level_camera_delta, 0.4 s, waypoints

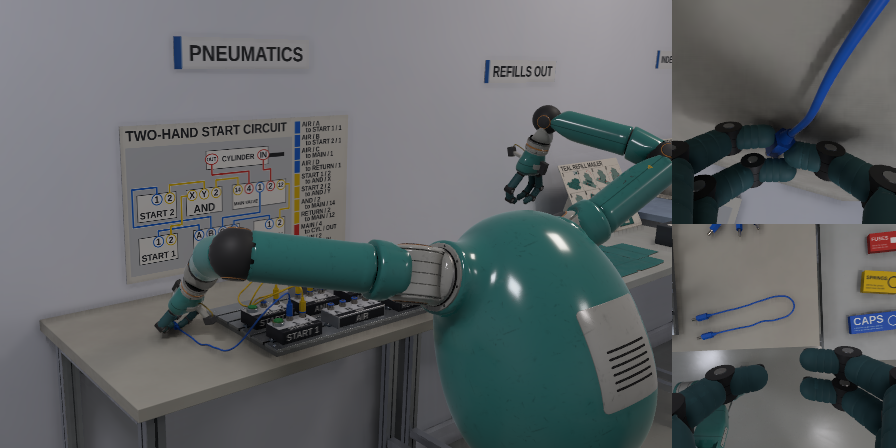R 489 387 1879, -19 96 22, 77 0 64, 22, tips 0 -20 130, 12 19 131, -12 18 130. L -365 629 1567, -43 77 47, -56 18 -81, 0, tips 0 9 128, 12 -14 131, -12 1 126. Base. Camera 1489, 0 24 97, 100 -2 0

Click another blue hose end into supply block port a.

R500500500499499500500t500500500i500500500m500500500 L501458499500500500500t500493496i500513494m500500501 B500499500
